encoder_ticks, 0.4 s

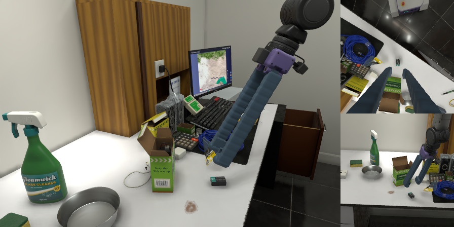R joints 18 37 132 -1 -16 1, 685 -206 116, 43 -13 -90, 29 96 0, 55. Torso joints 205. Camera 980 312 449, -26 -90 -34, -96 28 -3
2248,2472,3553,2036,1866,2055,55,205

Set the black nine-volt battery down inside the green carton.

2247,2520,3612,2041,1722,2046,55,205
